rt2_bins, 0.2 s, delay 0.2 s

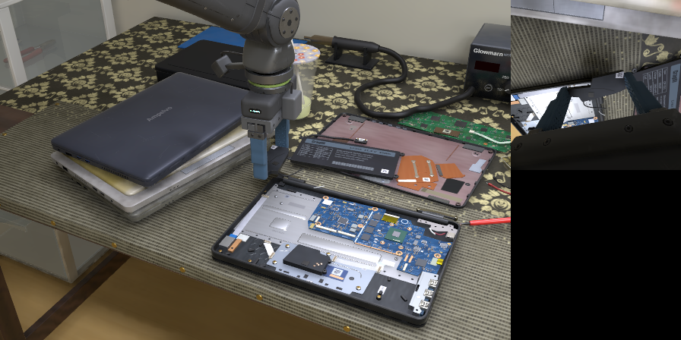R 175 659 52, 0 1 -100, -10 99 1, 82. Camera 554 -60 548, -42 73 -54, 88 47 -4

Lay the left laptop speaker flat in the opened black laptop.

0 142 98 125 129 128 123 87
